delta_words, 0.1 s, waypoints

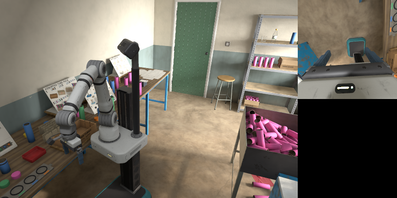R -371 680 736, 0 100 0, -81 0 59, 110. Base. Camera 1057, 1 43 90, 100 -1 0

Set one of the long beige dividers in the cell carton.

R left 3 down 1 away 7 tipaway 0 close 40 B502500500
